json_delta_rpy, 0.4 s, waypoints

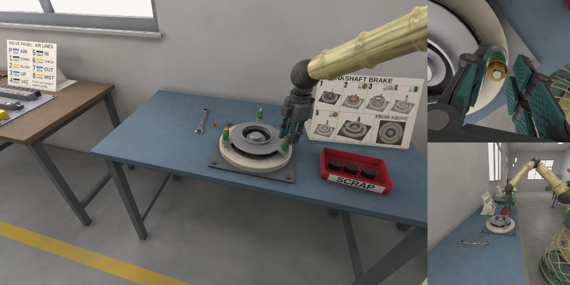R 651 -462 144, -1 0 -100, -100 -2 1, 31. Base. Camera 133 -25 608, 75 -22 -62, -28 -96 0

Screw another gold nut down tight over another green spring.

{"arm": {"position": {"x": 0.7, "y": 1.2, "z": -0.3}, "rotation": {"roll": 0.2, "pitch": 0.3, "yaw": 46.3}}, "base": {"forward": 0.1, "left": 0.0, "turn_left": 0.0}}
